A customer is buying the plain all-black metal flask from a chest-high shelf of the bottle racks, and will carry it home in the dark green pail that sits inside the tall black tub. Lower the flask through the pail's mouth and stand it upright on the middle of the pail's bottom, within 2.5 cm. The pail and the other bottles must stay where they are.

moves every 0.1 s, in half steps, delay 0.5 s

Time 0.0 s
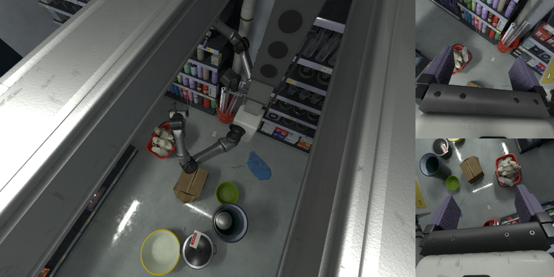C568 R490741539457571445423503564094e574758558 L459754409496555583600503503094e472797327

hold
R496502505503504501500
R492508514504512500500
R486514524509520499500
R480518534513526499500
R476520539516532500500
R474522540517534502500
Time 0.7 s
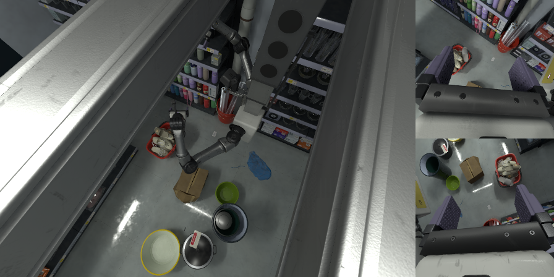C568 R489741540456571446424502565094e574758558 L459754409496555583600503503094e472797327

R474522540515534503500
R474520540516534504500
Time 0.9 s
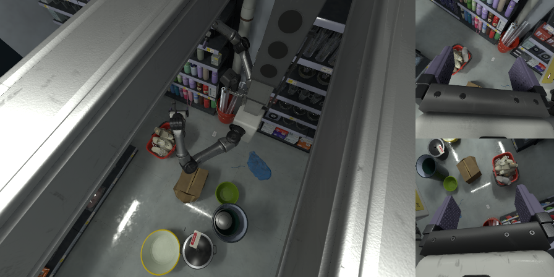C568 R488742542452573451429500570094e575758558 L459754409496555583600503503094e472797327

R476520539516534504500
R476520539515534505500
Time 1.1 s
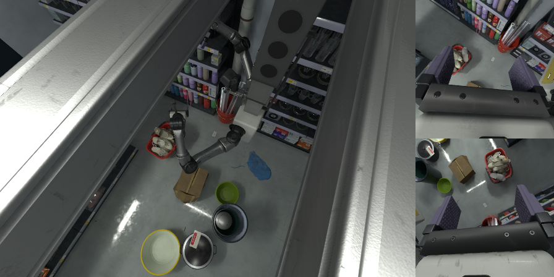C568 R485745546447576461437496578094e576757558 L459754409496555583600503503094e472797327

R476522539516534507500
R479522540514534508500
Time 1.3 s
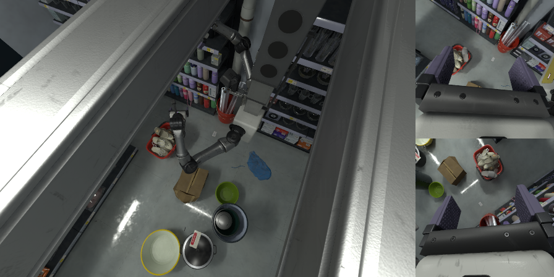C568 R482747551442577473448491585094e577757558 L459754409496555583600503503094e472797327

R481520539514534508500e508492498
R481520539515534510500
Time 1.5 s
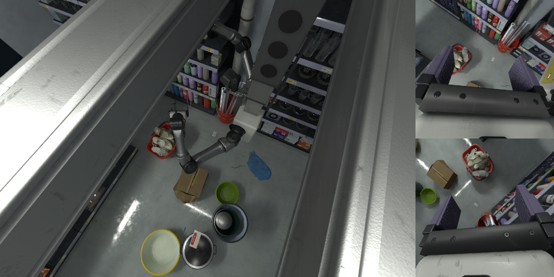C568 R480749555438577485459484590094e577757558 L459754409496555583600503503094e472797327

R482522538514534513500
R485526538511534512500
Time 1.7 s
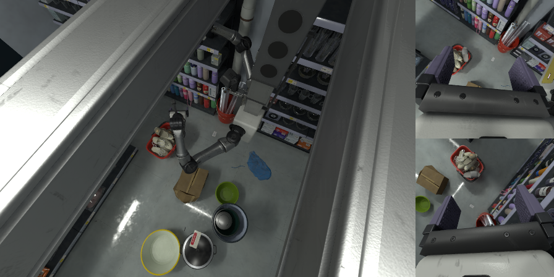C568 R478751558436577495468480593094e578757558 L459754409496555583600503503094e472797327

R488526539511534512500
R490526538512534514500
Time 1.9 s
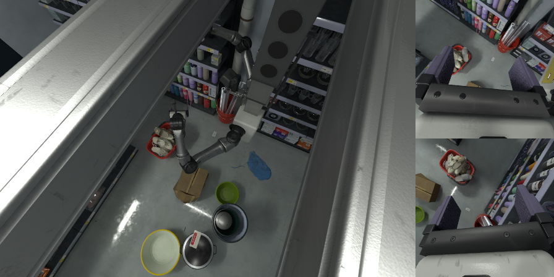C568 R475754563433574510484473595094e579756558 L459754409496555583600503503094e472797327

R492528539512532516500
R496530541510532517500
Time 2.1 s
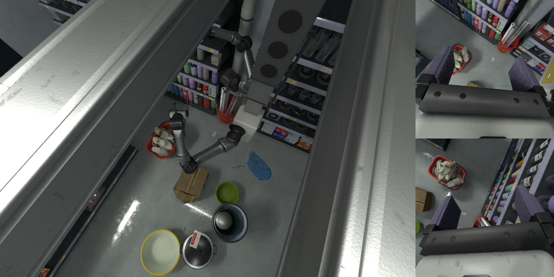C568 R473756567432571520494469595094e579756558 L459754409496555583600503503094e472797327

R502534543509532516500
R504536544509534516500
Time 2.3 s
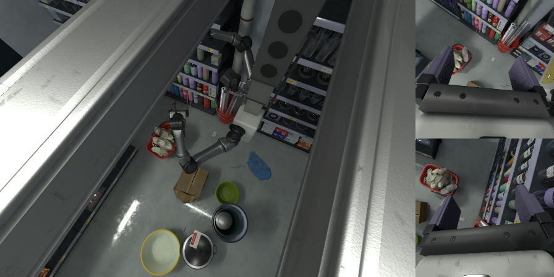C568 R471758571433567531508465593094e579756558 L459754409496555583600503503094e472797327

R507538544509534516500
R510540545510532517500e496512505
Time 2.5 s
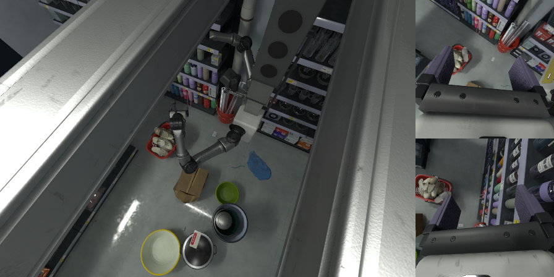C568 R470761575434562543522462590094e579756558 L459754409496555583600503503094e472797327

R513542548508532518500e497514506
R519542549508532518500
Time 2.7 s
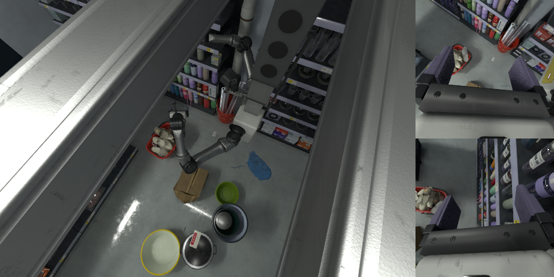C568 R470766581436554555538460584094e579758559 L459754409496555583600503503094e472797327

R521544548507532517500
R525546548507532517500
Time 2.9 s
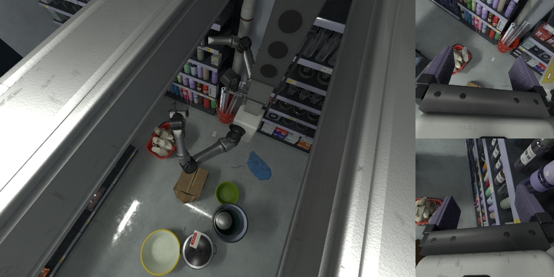C568 R471770586441549564551460576094e579759560 L459754409496555583600503503094e472797327

R529546550508534518500
R531544549510532517500
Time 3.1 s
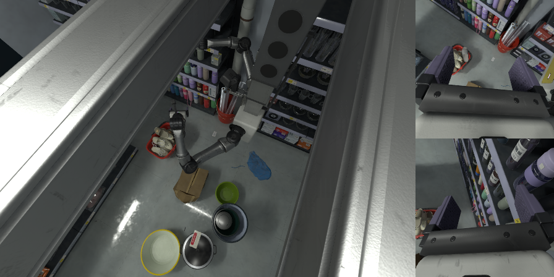C568 R472774591446542573562462569094e579761561 L459754409496555583600503503094e472797327

R533544546508532518500e492522507
R537542544508532518500
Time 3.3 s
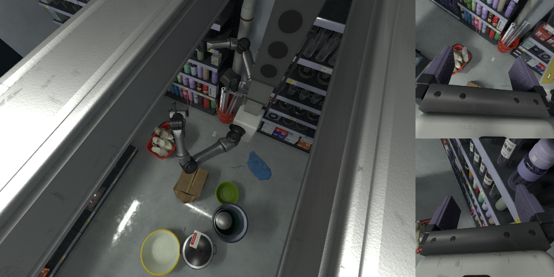C568 R474778595451538578570464562094e578762561 L459754409496555583600503503094e472797327

R538540543508532518500
R540540542508532518500
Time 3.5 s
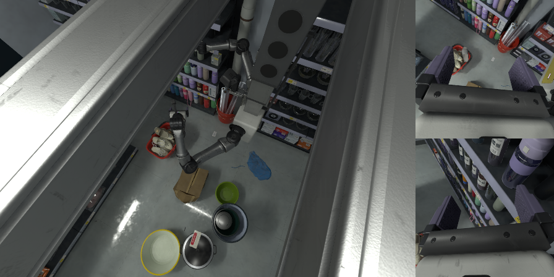C568 R477784602461532586581469549094e577766563 L459754409496555583600503503094e472797327

R542536538506532519500
R543534535506530519500
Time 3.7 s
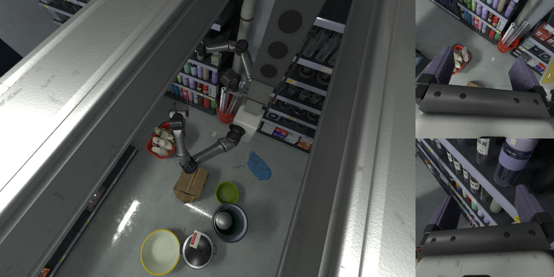C568 R481789607469526591589473538094e576769564 L459754409496555583600503503094e472797327

R540530530506528519500
R537524525504524516500
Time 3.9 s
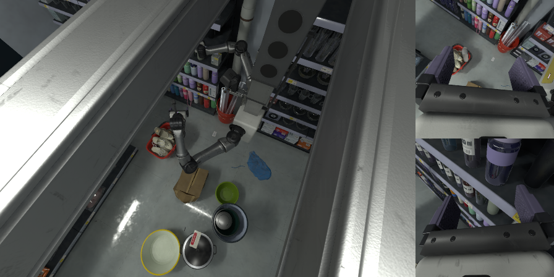C568 R485793612479522595594479526094e576772565 L459754409496555583600503503094e472797327

R528516516502518512500
R520512511501514511500
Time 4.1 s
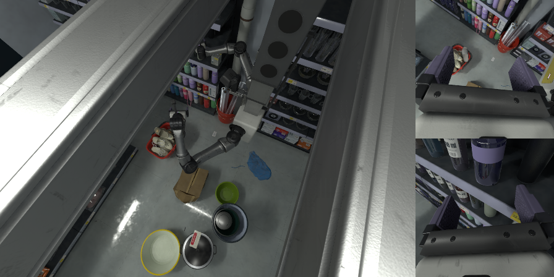C568 R489797616489518598598485514094e575775566 L459754409496555583600503503094e472797327

R510506506501508506500
R504502502
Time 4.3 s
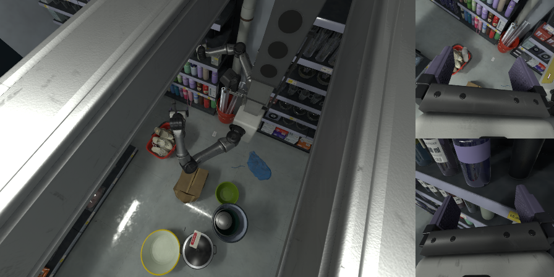C568 R494801619498515599600492503094e575778567 L459754409496555583600503503094e472797327

hold
hold
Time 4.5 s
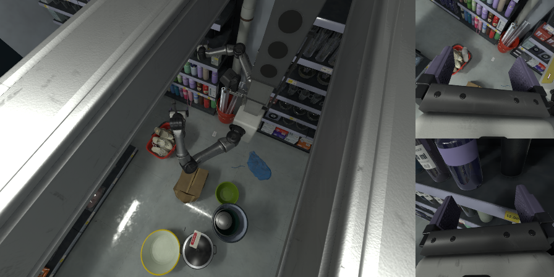C568 R497802621504514599600497496094e575779567 L459754409496555583600503503094e472797327

R501500502
R512498516500502500500e504494500
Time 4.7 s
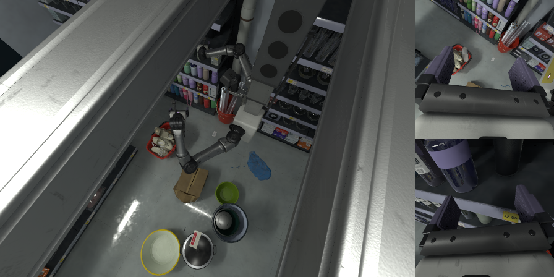C568 R498803622507514599600500493094e575780567 L459754409496555583600503503094e472797327

R525496536502504499500
R540494558503508498500
R550496571503508498500
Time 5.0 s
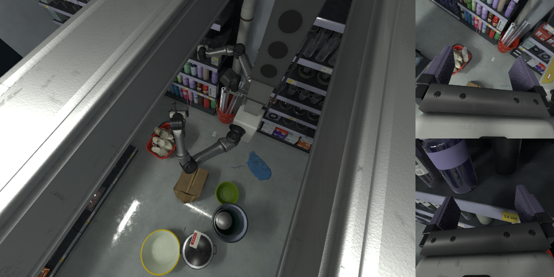C568 R498803622507514599600500493094e575780567 L459754409496555583600503503094e472797327

R550496571503508501500
R544496560503506501500
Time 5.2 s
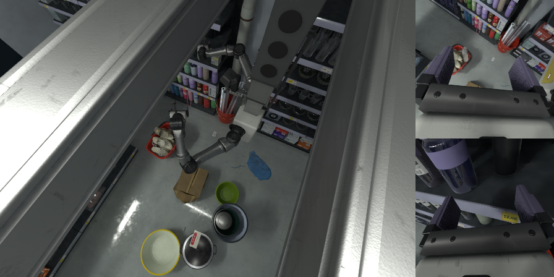C568 R499803623507514599600500492094e575780567 L459754409496555583600503503094e472797327

R531498542502506499500
R520498528
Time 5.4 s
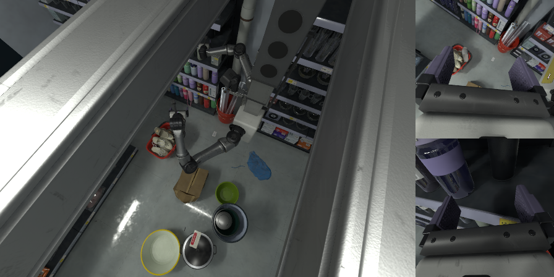C568 R503803630511513599599500489094e577780568 L459754409496555583600503503094e472797328

R508498514
hold
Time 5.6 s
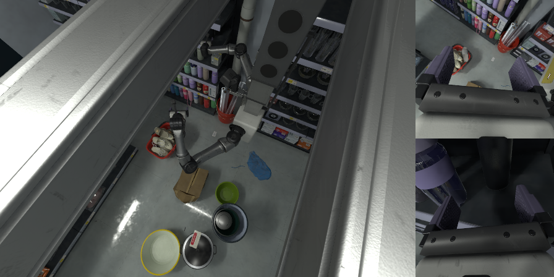C568 R507802636513512598599500487094e578781569 L459754409496555583600503503094e472797328

R500500500
hold
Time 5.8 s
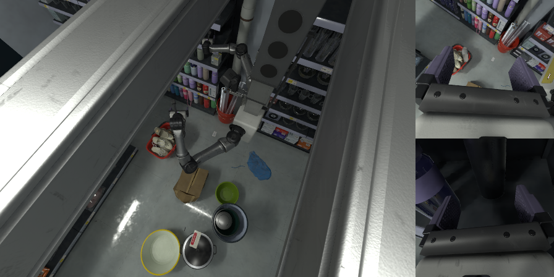C568 R512802643516511598599500484094e581783570 L459754409496555583600503503094e472797328

R502500503
R505502520
